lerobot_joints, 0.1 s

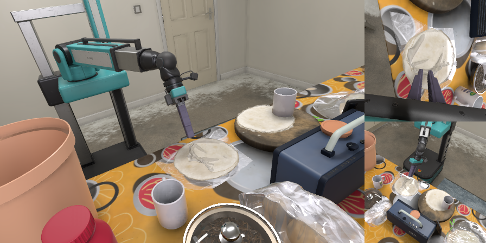R joints -25 89 111 -14 -64 -49, 746 262 820, 46 -2 -89, 86 -22 46, 14. Torso joints 552. Camera 1330 -21 1246, -79 35 -50, 47 87 -12
{"j1.pos": -25.0, "j2.pos": 88.7, "j3.pos": 111.2, "j4.pos": -13.6, "j5.pos": -64.4, "j6.pos": -48.6, "grip.pos": 11, "t1.pos": 551.5}

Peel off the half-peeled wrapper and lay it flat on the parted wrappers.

{"j1.pos": -25.1, "j2.pos": 89.4, "j3.pos": 138.3, "j4.pos": -14.5, "j5.pos": -69.2, "j6.pos": -39.7, "grip.pos": 11, "t1.pos": 551.5}
